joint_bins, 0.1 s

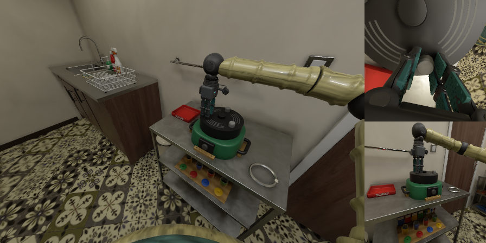R joints 112 33 85 102 109 93 -171, 699 -41 184, 0 0 -100, -87 49 0, 27. Torso joints 466. Camera 136 12 529, 79 11 -60, 14 -99 0

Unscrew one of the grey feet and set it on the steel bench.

129 128 129 128 129 129 137 0 128
